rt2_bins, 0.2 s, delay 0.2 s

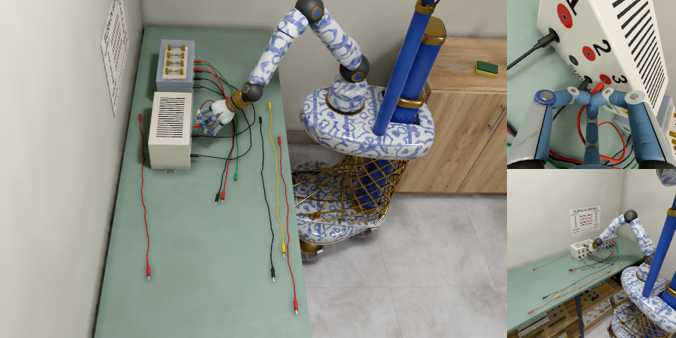R 604 224 93, 68 1 -73, 38 -86 34, 1, tips 0 -9 133, 5 3 131, -8 6 134. Base. Camera 438 1528 1397, -2 -65 -76, -100 -6 7

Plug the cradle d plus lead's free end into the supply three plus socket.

0 129 127 128 129 105 136 246 128 131 126 125 126 125 130 126 124 128 128 128
